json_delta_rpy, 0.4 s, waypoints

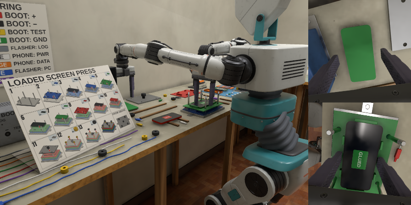R 309 99 50, 0 0 -100, 98 18 0, 78. L 612 407 60, -1 0 -100, 9 -100 0, 93. Base. Camera -508 954 390, 80 -53 -28, -56 -83 -1

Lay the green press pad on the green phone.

{"right": {"position": {"x": -1.4, "y": -0.4, "z": 9.1}, "grip": 0.66}, "left": {"position": {"x": -3.7, "y": 0.1, "z": -8.0}}}
